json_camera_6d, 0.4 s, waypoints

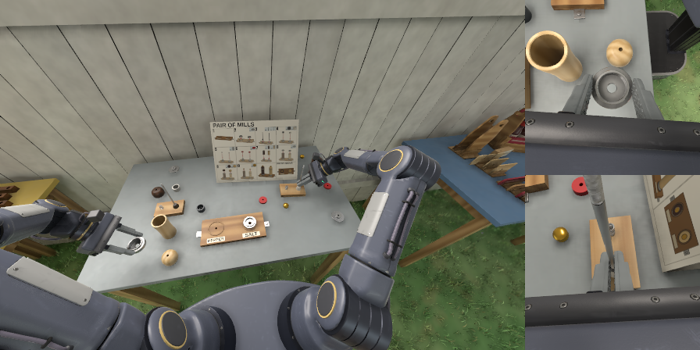R 178 39 831, -71 49 50, -3 -73 68, 4. L -426 226 580, 58 54 61, 2 73 -68, 49. Base. Camera 696, 0 -68 -73
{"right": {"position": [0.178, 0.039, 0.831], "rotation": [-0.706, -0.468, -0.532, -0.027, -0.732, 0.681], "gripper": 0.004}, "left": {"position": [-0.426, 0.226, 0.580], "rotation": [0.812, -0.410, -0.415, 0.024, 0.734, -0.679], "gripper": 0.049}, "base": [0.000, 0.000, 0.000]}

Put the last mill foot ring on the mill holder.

{"right": {"position": [0.178, 0.038, 0.831], "rotation": [-0.706, -0.468, -0.532, -0.026, -0.733, 0.679], "gripper": 0.000}, "left": {"position": [-0.346, 0.206, 0.558], "rotation": [0.807, -0.417, -0.417, 0.028, 0.734, -0.679], "gripper": 0.039}, "base": [0.000, 0.000, 0.000]}
